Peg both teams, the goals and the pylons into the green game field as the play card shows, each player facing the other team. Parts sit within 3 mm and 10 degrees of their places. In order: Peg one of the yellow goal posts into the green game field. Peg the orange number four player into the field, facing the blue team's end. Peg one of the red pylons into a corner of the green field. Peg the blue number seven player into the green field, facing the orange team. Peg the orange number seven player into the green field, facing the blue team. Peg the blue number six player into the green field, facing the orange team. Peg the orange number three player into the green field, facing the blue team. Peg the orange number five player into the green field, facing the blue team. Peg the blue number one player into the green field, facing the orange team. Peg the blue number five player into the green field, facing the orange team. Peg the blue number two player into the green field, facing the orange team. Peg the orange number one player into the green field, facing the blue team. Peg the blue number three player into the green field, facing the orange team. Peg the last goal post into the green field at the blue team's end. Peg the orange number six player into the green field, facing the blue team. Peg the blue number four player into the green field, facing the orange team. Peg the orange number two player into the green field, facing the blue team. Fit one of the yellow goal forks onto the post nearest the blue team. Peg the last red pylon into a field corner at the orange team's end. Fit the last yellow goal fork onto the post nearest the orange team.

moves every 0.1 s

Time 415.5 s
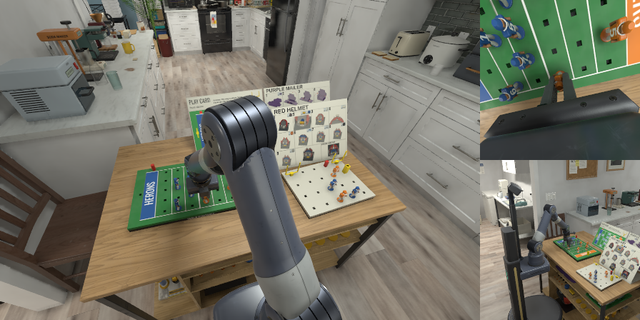C544 R468669365496599516597499525014e502547308 E486544

R501507499
R501506500
R501505500
hold
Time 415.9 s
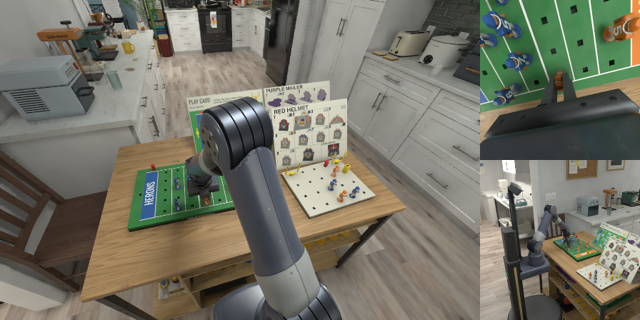C544 R468671365496599516597500525014e501548310 E486544

hold
R501500499500500501515
hold
R501500500
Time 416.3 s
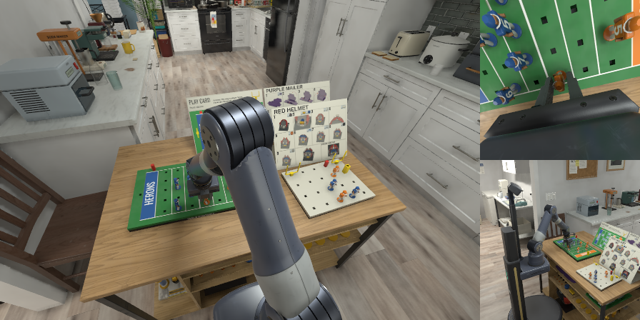C544 R468671365496599516597500525029e502548310 E486544

hold
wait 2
R500493499
R501485499
R501473499
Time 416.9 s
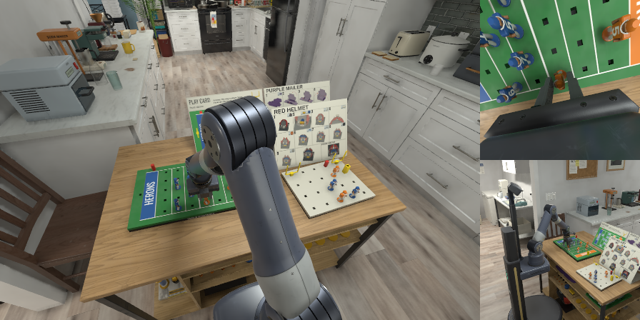C544 R468670365496599516597500525029e503547309 E486544

R504464500500501500500
R519468501500504500500
R537478502499507500505
R552489503499510500500
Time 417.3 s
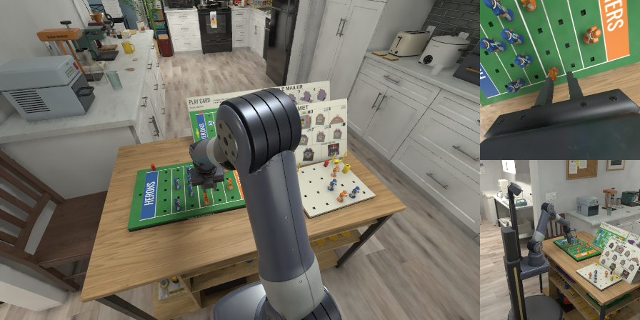C544 R473657365496599516598500521029e510540302 E486544

R561496503499513500500
R564499503499515500500
R564500503498516500500
R565500503498517499500
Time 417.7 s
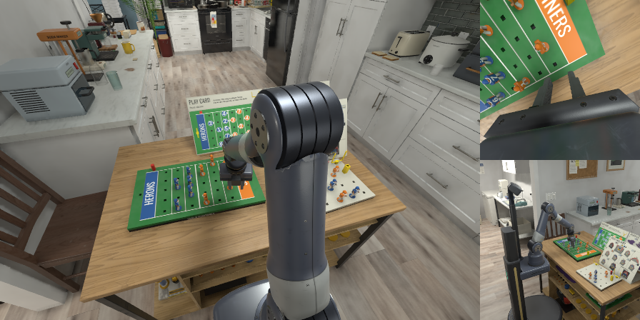C544 R499655367498599515600501502034e521537300 E486544

R565500503499518499500
R565500504499520499500
R565500504499520499500
R565500504500520499500
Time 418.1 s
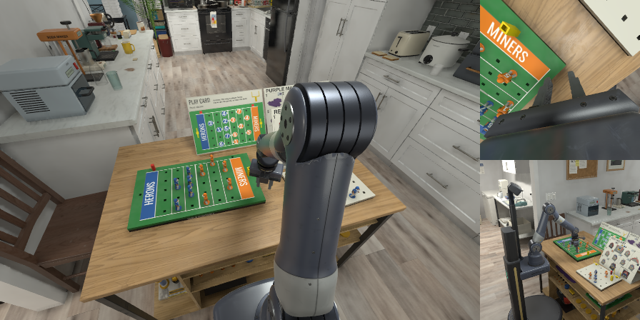C544 R529655369503599512596501471034e531537301 E486544

R566500504500521499500
R565500504500521499500
R564500503500521498500
R565499503500521498500
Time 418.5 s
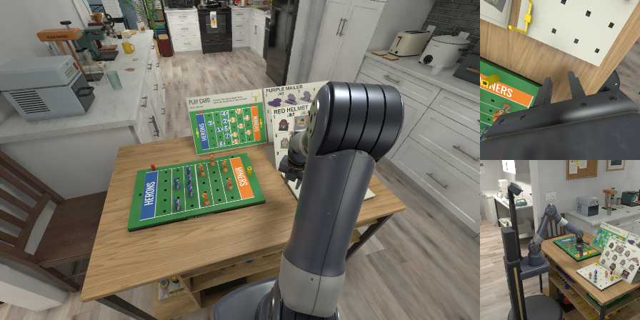C544 R557655370507599510582500443034e541538303 E486544

R565499504500520499500
R565500504501520498500
R565500504501519498500
R565500504501518498500
